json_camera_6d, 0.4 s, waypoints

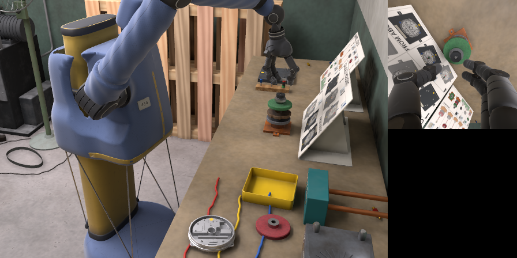R 358 -201 1644, 22 84 49, -65 -24 72, 47, tips 0 -35 176, 15 34 178, -15 34 178. Base. Camera 820, -1 -88 -47
{"arm": {"position": [0.358, -0.201, 1.644], "rotation": [-0.729, 0.477, -0.491, -0.647, -0.244, 0.722], "gripper": 0.047, "thumb": [0.000, -0.035, 0.176], "index": [0.015, 0.034, 0.178], "middle": [-0.015, 0.034, 0.178]}, "base": [0.000, 0.000, 0.000]}

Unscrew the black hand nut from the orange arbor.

{"arm": {"position": [0.358, -0.177, 1.651], "rotation": [-0.958, 0.187, -0.219, -0.281, -0.439, 0.853], "gripper": 0.041, "thumb": [0.000, -0.033, 0.176], "index": [0.015, 0.032, 0.178], "middle": [-0.015, 0.032, 0.178]}, "base": [0.000, 0.000, 0.000]}
